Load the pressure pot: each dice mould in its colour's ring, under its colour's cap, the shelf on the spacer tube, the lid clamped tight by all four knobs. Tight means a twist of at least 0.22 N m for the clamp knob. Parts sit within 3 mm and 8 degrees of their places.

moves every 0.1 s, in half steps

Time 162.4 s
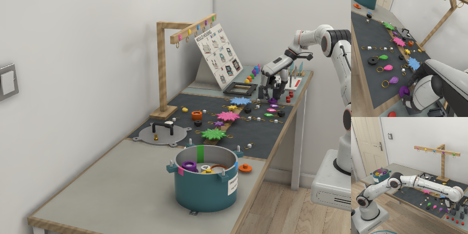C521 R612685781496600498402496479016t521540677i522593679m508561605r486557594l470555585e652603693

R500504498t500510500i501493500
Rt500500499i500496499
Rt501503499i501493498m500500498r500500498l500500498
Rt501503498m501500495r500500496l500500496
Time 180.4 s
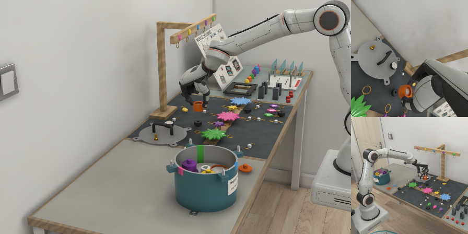C521 R521665706519593532415500553022t521535676i521594678m509563589r486560579l469560572e627567632

R506472377498516500500
R507474375498516500500
R510476376498516498500
R510478376498516498500
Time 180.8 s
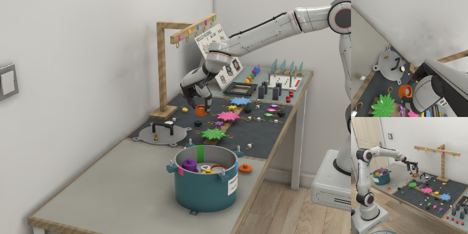C521 R523659680522593530422499562022t521535676i521594678m509563589r486560579l469560572e633564623

R510478376498516498500
R510478376496518497500
R510478376496518497500
R510480376496516497500
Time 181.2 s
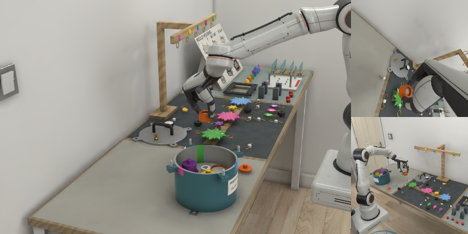C521 R525655653525593527430499571022t521535676i521594678m509563589r486560579l469560572e635563617

R511480374498514498500
R510480376499514496500
R512480376499516496500
R513482374496514497500
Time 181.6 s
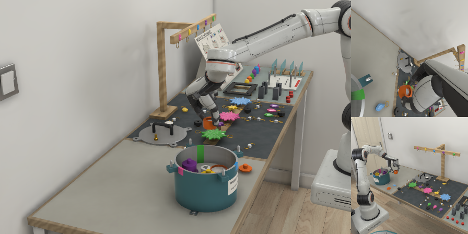C521 R528650626529593524438498578022t521535676i521594678m509563589r486560579l469560572e631564611

R512484376496514497500
R512488378498514498500
R512492378498512498500
R512502390496510497500
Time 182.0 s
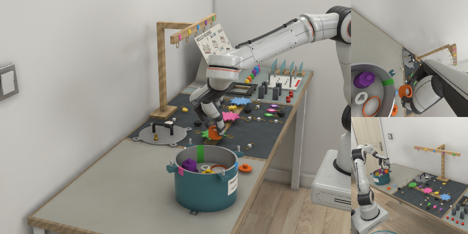C521 R530647602530593522445498583022t521535676i521594678m509563589r486560579l469560572e625567603

R512514411496508497500
R508530440498506498500
R504544468
R502554490
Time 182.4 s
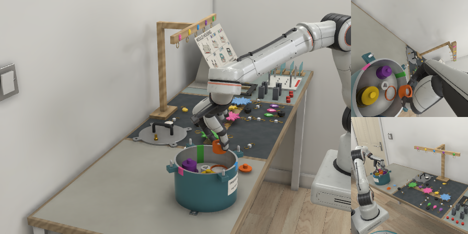C521 R532653584532592520449499586022t521535676i521594678m509563589r486560579l469560572e620571596

R500550498
R502534500
R502512500
hold
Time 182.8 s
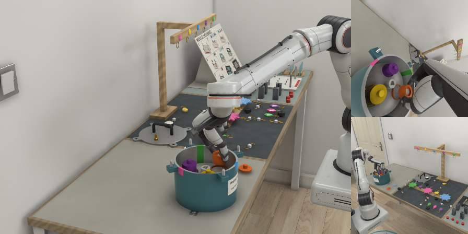C521 R532661584533592520449500586022t521535676i521594678m509563589r486560579l469560572e619572595

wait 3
R502498502
R501498504
hold
hold
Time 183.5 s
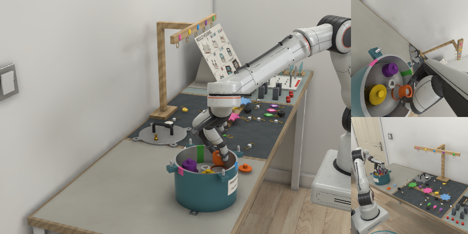C521 R532661584533593519449500586022t521535676i521594678m509563589r486560579l469560572e619572596

hold
R500512502
R500528502498500502500
R502532502
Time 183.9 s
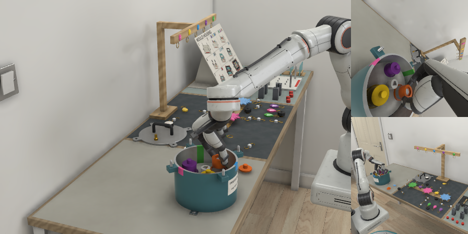C521 R532665584532593518449500586022t521535676i521594678m509563589r486560579l469560572e618572595

R502524502
R502514500
R502504500
hold
